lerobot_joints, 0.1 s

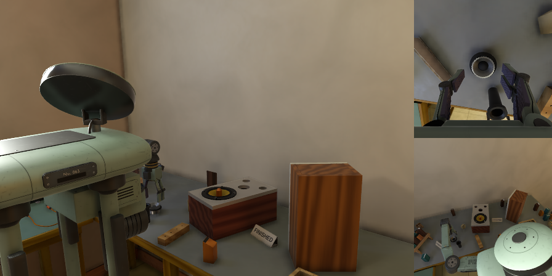R joints -88 101 86 87 79 94 -13, 631 387 81, 0 0 -100, 23 -97 0, 75. Torso joints 604. Base. Camera -332 -899 701, 71 67 -21, 69 -73 -3
{"j1.pos": -88.1, "j2.pos": 101.1, "j3.pos": 86.1, "j4.pos": 87.1, "j5.pos": 79.0, "j6.pos": 94.5, "j7.pos": -13.0, "grip.pos": 63, "t1.pos": 603.5, "forward.pos": 0.0, "left.pos": 0.0, "turn_left.pos": 0.0}

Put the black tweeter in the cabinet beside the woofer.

{"j1.pos": -88.0, "j2.pos": 100.6, "j3.pos": 86.6, "j4.pos": 87.3, "j5.pos": 79.4, "j6.pos": 94.0, "j7.pos": -13.2, "grip.pos": 56, "t1.pos": 603.5, "forward.pos": -0.1, "left.pos": 0.0, "turn_left.pos": 0.0}
